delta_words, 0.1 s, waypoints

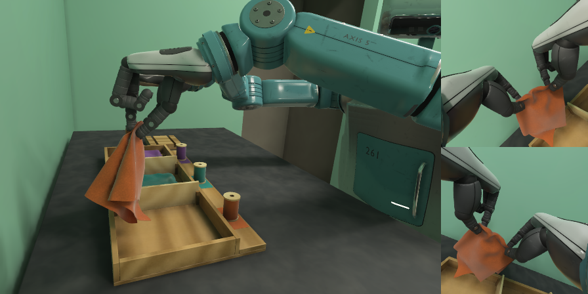R -144 99 456, -30 84 -46, -87 -43 -23, 0, tips 15 31 124, 18 45 123, 7 44 67. L -123 83 380, -44 90 4, 89 42 17, 0, tips 15 -28 124, 18 -44 123, 7 -44 67. Base. Camera 1087, 2 28 96, 100 -7 0

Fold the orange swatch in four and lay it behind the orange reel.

R right 5 down 10 away 18 tipnear 10 cw 9 tipleft 1t501505499i500496499m500500500 L left 12 up 8 away 21 tipnear 10 cw 9 tipleft 1 close 1t500498499i500501500m500500499 B500500500
